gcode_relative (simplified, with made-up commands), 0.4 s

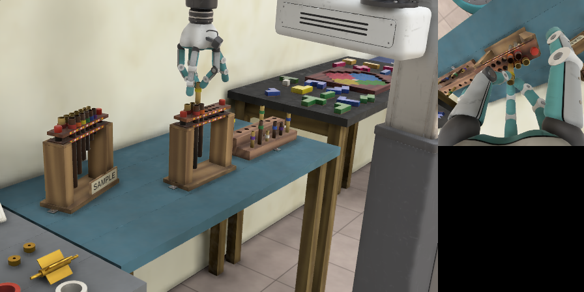R 514 112 870, 0 0 -100, 93 37 0, 9, tips 0 -13 146, 90 -29 145, 7 10 146, -8 10 146, -89 -29 145. Base. Camera -609 1001 1223, 71 -61 -34, -64 -77 5

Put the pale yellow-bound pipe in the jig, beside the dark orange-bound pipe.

G91 G1 X-0.2 Y-0.1 Z-32.3 A0.0 B0.0 C0.0 S0.0
M100 (thumb) 0.0 -2.2 2.3
M100 (middle) 2.0 2.0 2.0
M100 (ring) -1.6 3.1 2.4
